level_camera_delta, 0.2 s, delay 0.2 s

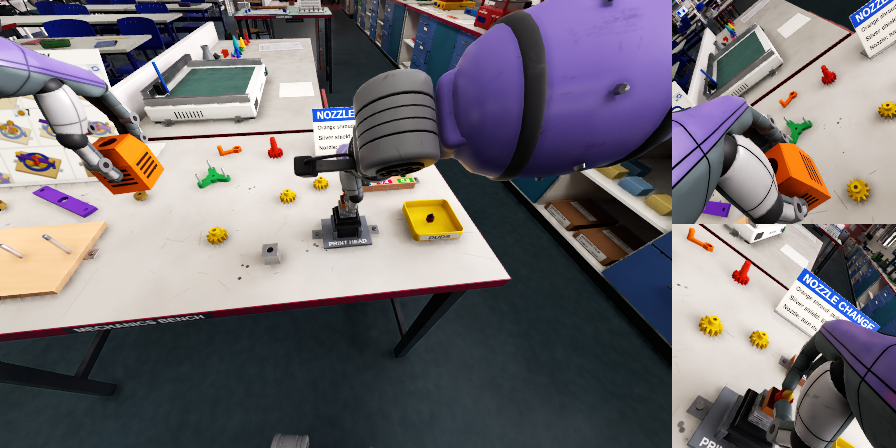R 22 283 312, -1 100 8, -11 -8 99, 3, tips 18 33 106, 18 59 108, 6 44 69, -10 40 61. L -281 171 266, 0 100 0, 12 0 -99, 45, tips 16 -18 125, 24 -78 126, 6 -78 125, -10 -44 55. Camera 378, 0 75 66, 100 0 0

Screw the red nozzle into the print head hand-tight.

R501502498500595499497t501508496i502491496m500500496r500501497 L500500500500500500485t502481496i499510499m500508498r500500500
